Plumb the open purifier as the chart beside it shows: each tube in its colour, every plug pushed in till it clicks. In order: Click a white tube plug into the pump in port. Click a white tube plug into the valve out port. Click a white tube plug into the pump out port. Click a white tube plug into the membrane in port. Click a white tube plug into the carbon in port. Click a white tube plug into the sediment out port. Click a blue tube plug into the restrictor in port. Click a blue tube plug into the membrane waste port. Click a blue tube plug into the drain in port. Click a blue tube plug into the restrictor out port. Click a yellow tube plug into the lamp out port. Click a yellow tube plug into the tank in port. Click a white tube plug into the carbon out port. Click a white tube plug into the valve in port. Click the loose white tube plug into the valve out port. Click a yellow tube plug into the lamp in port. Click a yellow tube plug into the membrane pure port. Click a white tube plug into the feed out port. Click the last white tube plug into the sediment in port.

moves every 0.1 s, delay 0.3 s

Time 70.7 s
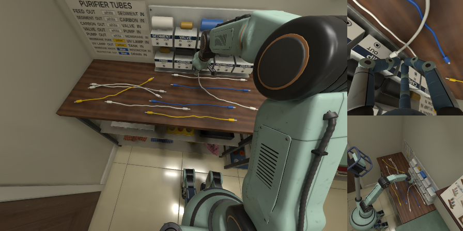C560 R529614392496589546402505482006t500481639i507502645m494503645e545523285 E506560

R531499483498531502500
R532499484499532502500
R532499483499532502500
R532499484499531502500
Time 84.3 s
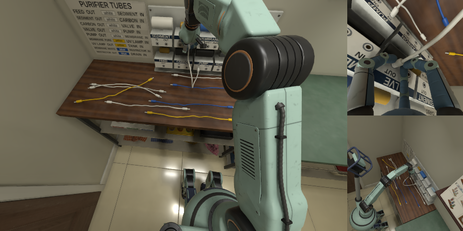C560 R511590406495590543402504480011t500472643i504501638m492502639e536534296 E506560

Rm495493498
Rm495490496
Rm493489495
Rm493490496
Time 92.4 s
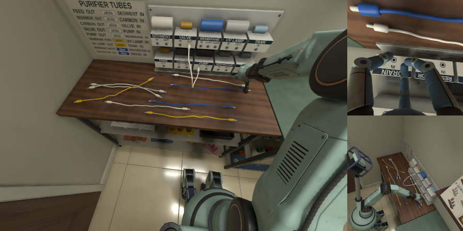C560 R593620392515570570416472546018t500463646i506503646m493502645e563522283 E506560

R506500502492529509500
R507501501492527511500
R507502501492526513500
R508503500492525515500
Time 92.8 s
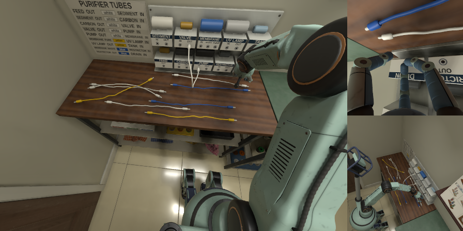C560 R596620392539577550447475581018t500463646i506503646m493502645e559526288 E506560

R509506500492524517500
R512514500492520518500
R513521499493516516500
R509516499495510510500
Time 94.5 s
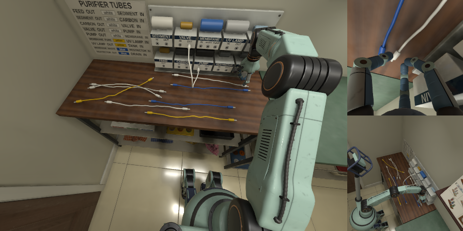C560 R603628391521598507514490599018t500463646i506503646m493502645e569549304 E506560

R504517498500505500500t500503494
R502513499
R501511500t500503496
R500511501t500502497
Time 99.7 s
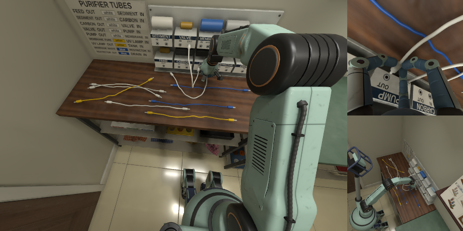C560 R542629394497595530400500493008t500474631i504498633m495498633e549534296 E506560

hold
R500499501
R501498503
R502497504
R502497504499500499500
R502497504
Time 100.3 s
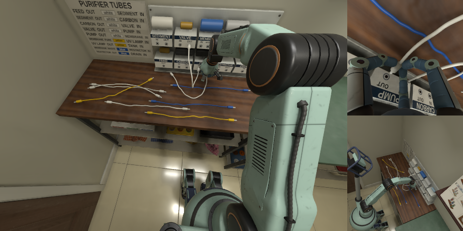C560 R542628394497595530400500493008t500474631i504498633m495498633e548533296 E506560

R501498504
R501500504
R500501505
R499502505
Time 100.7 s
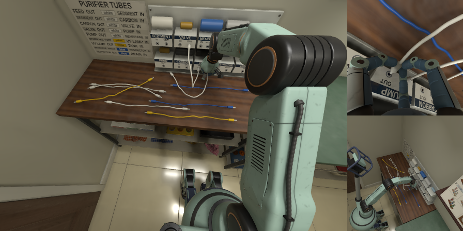C560 R543627396498595530400500493008t500474631i504498633m495498633e548535297 E506560

R498502506
R499501506
R501500505
R501499503
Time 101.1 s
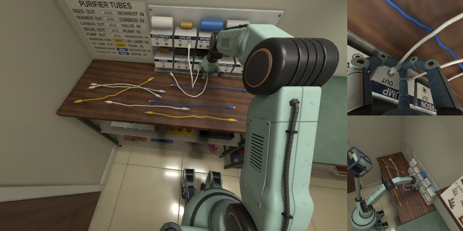C560 R543627398498595530400500493008t500474631i504498633m495498633e548536298 E506560

hold
hold
R500499502
R499498503502499500500
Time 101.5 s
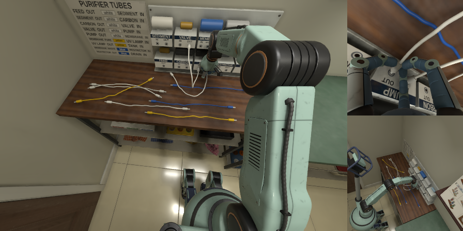C560 R543627400498596530400500493008t500474631i505498633m495498633e548538300 E506560

R499498503504497500500
R498497503504496500500
R497496504503496500500
R498498505504496500500
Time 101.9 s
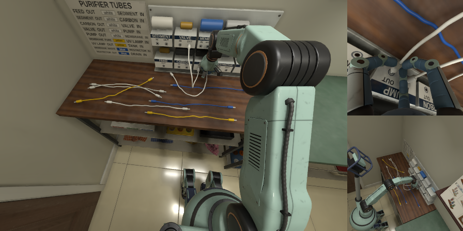C560 R543627400498595530400500493008t500474631i505498633m495498633e548538299 E506560

R498499505505495499500
R498499506506493499500
R498499507507493499500
R499498508
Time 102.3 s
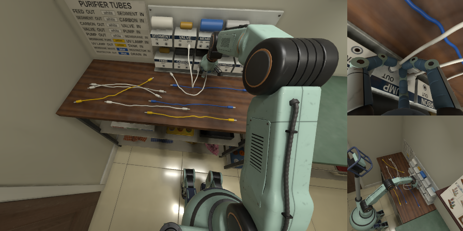C560 R542627401496594535401501488009t500474631i504498633m495498633e549536298 E506560

R498498510
R498499511501498500500
R498500510
R498499511
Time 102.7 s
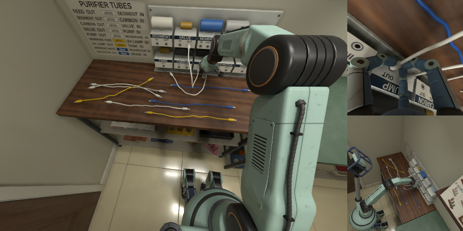C560 R542626402495591542402503481009t500473632i505498633m495498632e549535297 E506560

Rm524491476
R498499508
R498499505
R498499504
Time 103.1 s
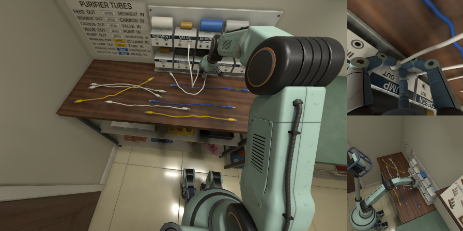C560 R542626404494591542402503480009t500473632i505498633m495498632e549536298 E506560

hold
hold
hold
Rt500502507i492501501m495503506
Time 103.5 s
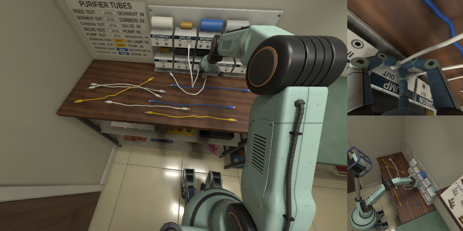C560 R542626403494590542402503480010t500473632i505497633m495497632e549535297 E506560

Rt500504508m494504507
Rt500507508i492500501m493505507
Rt500509504i495499501m493505506
Rt500510499i496500502m493504506
Rt500508496i498500503m492503506
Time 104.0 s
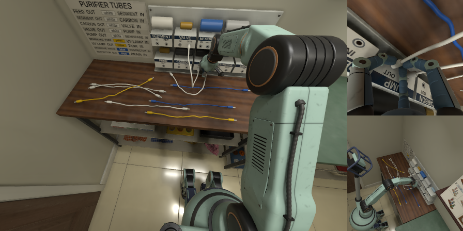C560 R542625403495590543402503480011t500472638i505500637m493499637e549535297 E506560

Rt500507495i499500503m492500504
Ri499500502m492497502
R497502503m492495499
Rm491493497
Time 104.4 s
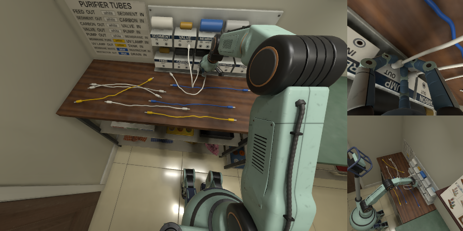C560 R542626403494590543402503480010t500475643i504502642m492502641e549535297 E506560

Rm491492496
Rm490491497
R498498503m490492500
R497489497m489494503
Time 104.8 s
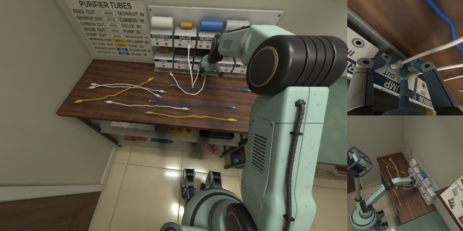C560 R542626403494590543402503479011t500474642i505502645m492501639e549535297 E506560

R497478489m491495505
R496473480m495499504
R495474473499500500500m503505504
R496476471m509507502
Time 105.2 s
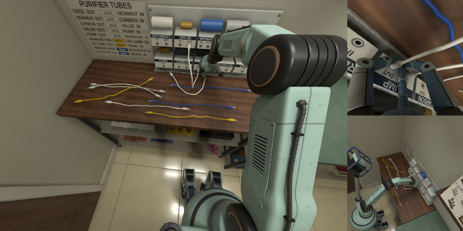C560 R542625402494590543402503479013t500472642i504502644m489496636e549533296 E506560

R497475470m510506502
R496473467498499500500m508503502
R496471464m506502501
R496469462
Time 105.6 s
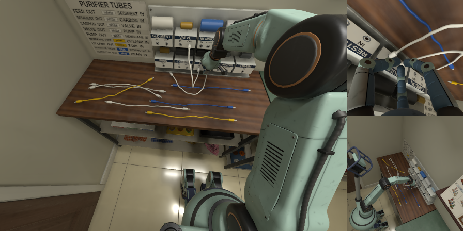C560 R541614392494590543402503479008t500481639i504502644m487498642e549523285 E506560

R492468463
R477470470498498500500
R461475481497497500500
R449481493496497500500
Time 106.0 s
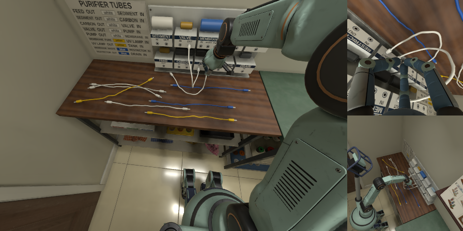C560 R539602377494591542402503479006t500481639i506503645m493502644e549513270 E506560

R443485502496498500500
R440488506496497500500
R439488506497497500500
R440488506497497501500
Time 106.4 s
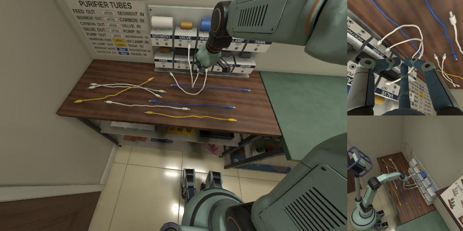C560 R525591368493592539403503475006t500481639i506503646m493502644e547508262 E506560

R440490506497497501500
R442500508497497501500
R450514508498497501500
R470535509499498501500
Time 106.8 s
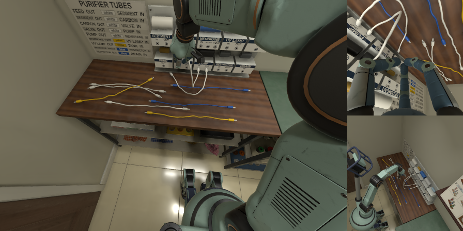C560 R499585369492594534404502472006t500481639i506503646m493502644e539513270 E506560

R492551509
R504557509
R505557508500499500500
R505554510
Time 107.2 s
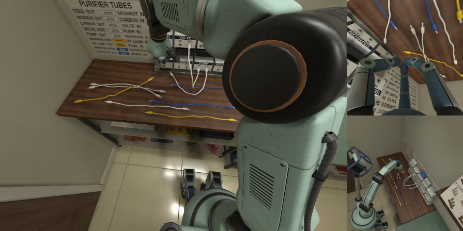C560 R478591372491595530405501468006t500481639i506503646m493502644e528521279 E506560

R506547514
R510536524
R514522534
R516513539
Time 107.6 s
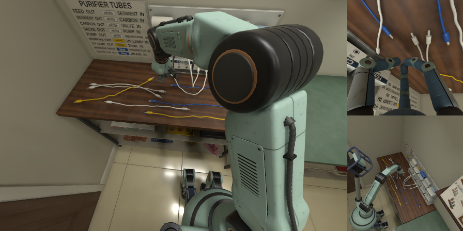C560 R480615376490595529405501467006t500481639i506503646m493502644e526528286 E506560

R516507539
R516505538
R514504535
R508503521
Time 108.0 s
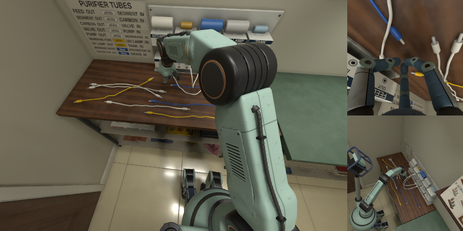C560 R485627389490595529405500467006t500481639i506503646m493502644e525539296 E506560

R503501507
hold
hold
Rt500495504
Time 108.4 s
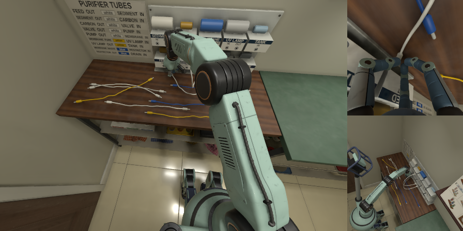C560 R490629403490595529406500467006t500481639i506503646m493502644e526552305 E506560

Rt500484508
Rt500483507
hold
Rt500495501
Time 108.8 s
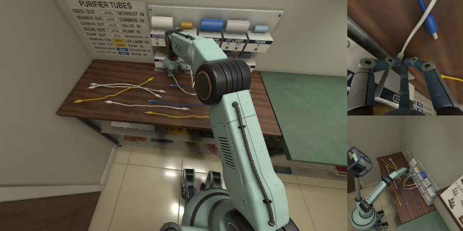C560 R490629403490595530405500467007t500480640i506503646m493502644e526552305 E506560

hold
hold
hold
hold
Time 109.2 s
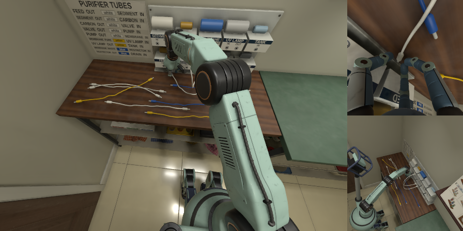C560 R490629403490595530405501467018t500463647i506503646m493502644e526552305 E506560

R497511505501501501500t500498494i497499487m503500488
R494521508502501501500
R495522507502501501500t500499495
R497517504t500503494
R499514501t500504495
R500511501t500503496
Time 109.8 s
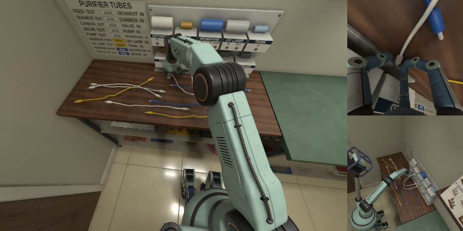C560 R489634405490594531405500468018t500461641i506502636m494501635e525555306 E506560

R500510500t500503497i498500498
R499510499t500504497m502501499
R499510500t500505498i498500499m503501499
Rt500504499
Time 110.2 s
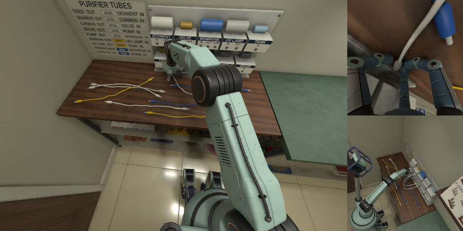C560 R488638407489594533405500469016t500465635i506502634m494501634e524558307 E506560

hold
hold
hold
hold
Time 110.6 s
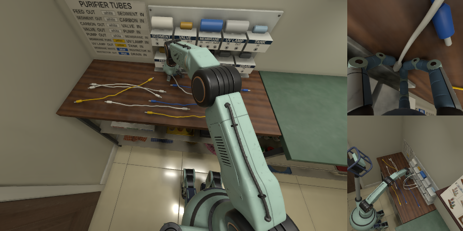C560 R488639406489594532405499469012t500470633i505501633m493501633e524558308 E506560

Rt500498501i499501499m502502499
Rt500503499i491496492m511497493
Rt500511495i483492484m518493485
Rt500517491i478489477m523490478
Rt500514493
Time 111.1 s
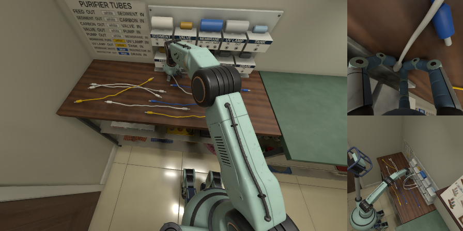C560 R488639406489594532405499469012t500470633i505501633m493501633e524559308 E506560

Rt500511494
Rt500511495
R501508501
R502499494
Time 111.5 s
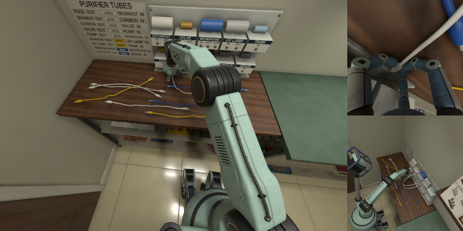C560 R488639406489594532405499469007t500475631i503500631m493499631e524558308 E506560

R503487484
R501474478t500510495i480491479m523492480
R500465476501501500500i480491480m522492481
R499463476i480491479m523492480
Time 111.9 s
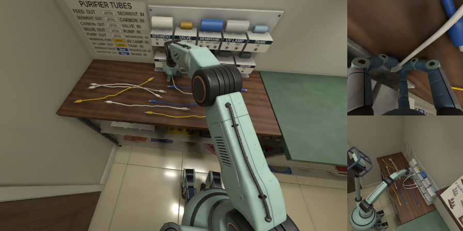C560 R488639405489594531405499469007t500475631i503499631m493499631e525557307 E506560

R498461477500501500500i480491480m522492481
R498456477500502500500t500511494i479491478m523492479
R499452476499502499500
R502450479499502499500
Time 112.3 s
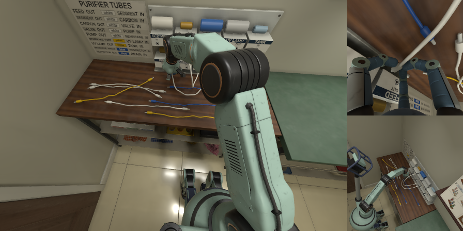C560 R489626395489594533405500470007t500475631i503499631m493499631e527540298 E506560

R505447482499502500500
R512448485499503500500
R520450488500504500500
R534465494500506500500
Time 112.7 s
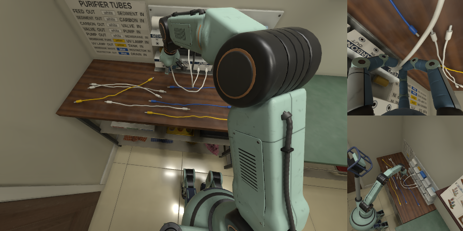C560 R489605385491594534404500473007t500475631i503499631m493499631e530527287 E506560

R547484500499507499500
R554499506499508499500i480491479
R555505509500508499500t500506497i483493485m519494485
R548513515500507499500i484493486m518494486
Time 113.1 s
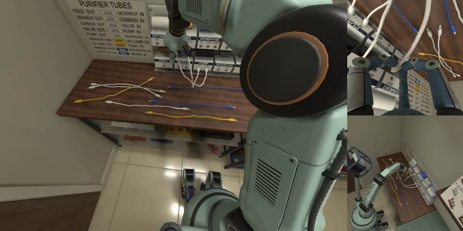C560 R498585380492594535402500479007t500475631i503499631m493499631e536519279 E506560

R537519523500505500500t500507497i483493484m519494485
R524520529500503500500t500507497i484493485m518495486
R512513530t500506497i484494486
R504506520t500508496i483493484m519494484
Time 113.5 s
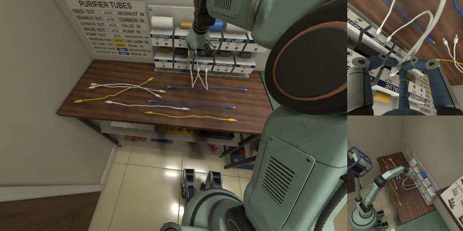C560 R520587385497594535401500489008t500475631i503499632m493499631e542518279 E506560

R501502508501500499500t500506497i484494486m518495486
hold
hold
hold
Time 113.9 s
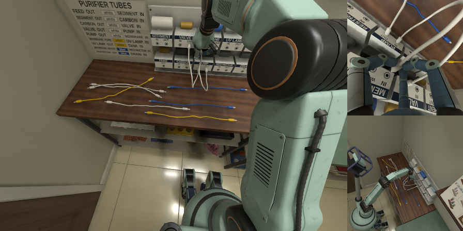C560 R527593396497594534400500492008t500475631i503499632m493499631e543527289 E506560

hold
hold
hold
hold
R500500501
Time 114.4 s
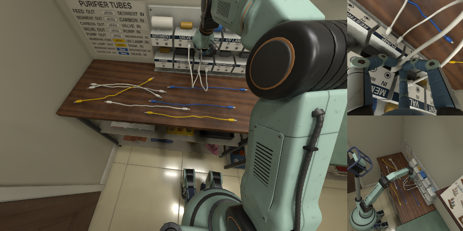C560 R527593396498594535400501492008t500474631i503499632m493499631e543527289 E506560

R501498502
R501496503
R502496504
R502496504499500501500
R502497504
R501498504
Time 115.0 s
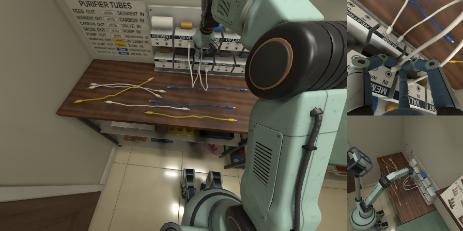C560 R527592397498594535400501492008t500474631i503499632m493499631e543527289 E506560

R500500505
R499501505
R499502505
R499501505
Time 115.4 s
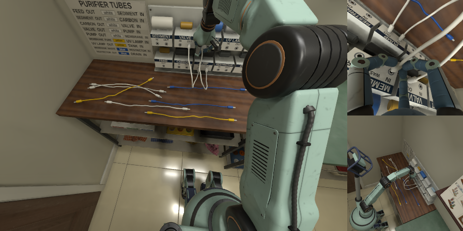C560 R528591399497594534400500492008t500474631i503499632m493499631e543529291 E506560

R500500506
R501500505
Rt500508496i482493483m520494484
Rt500510495i481492481m521493481
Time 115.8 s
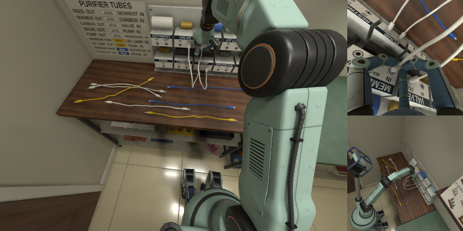C560 R527591401497594534400500492008t500474631i503499632m493499631e542531293 E506560

Rt500512494i479491478m523492479
hold
R500500502501499499500
R500501503502498499500
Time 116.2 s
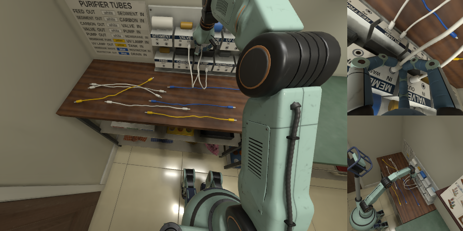C560 R528591402497594534400500492008t500475631i504499632m494499631e542532295 E506560

R499501504503498499500
R498502504502497499500
R498502504503496499500
R498501504504495499500
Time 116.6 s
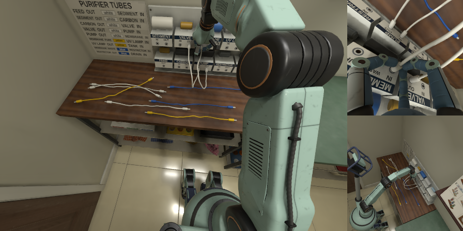C560 R527591402498593536400501491008t500475631i504499632m494499631e542532294 E506560

R499500505506494499500
R499501506508492498500
R499501508507492498500
R498500509
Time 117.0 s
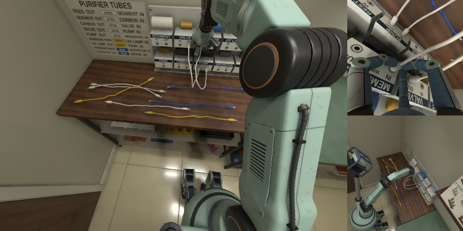C560 R527592403497591541401503485008t500475631i504499632m494498631e542530293 E506560

R498500511
R498500510
R498500510
R498500510
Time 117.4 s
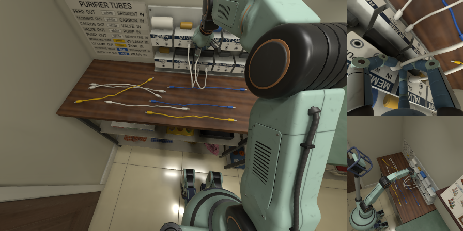C560 R527592405495588547402506479008t500475631i504499632m494498631e543528290 E506560

R498500509
R498500507
R498500504
Rt500512493
R498500504
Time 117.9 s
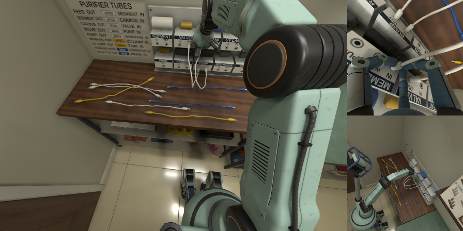C560 R527592406495588547402506479008t500474631i505499631m494498631e543528292 E506560

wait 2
Rt500500507i491498500m510499500
Rt500500509
Rt500504509i491498500m510499500
Rt500505506i493499501m508500501
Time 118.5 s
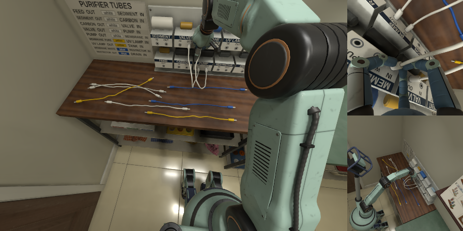C560 R527592405495588547402506479008t500474631i504499631m494498631e543528291 E506560

R499502502t500507500i493500501m511502499
Rt500506496i494501501m512504499
Ri495501502m513506499
Ri495501502m513504499
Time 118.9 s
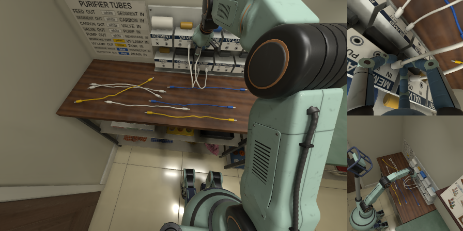C560 R527592405495588547403506478009t500473643i507500639m496499638e543528290 E506560

Rm501501502
Ri492499497m497498501
Rm496497500
Rm498498500
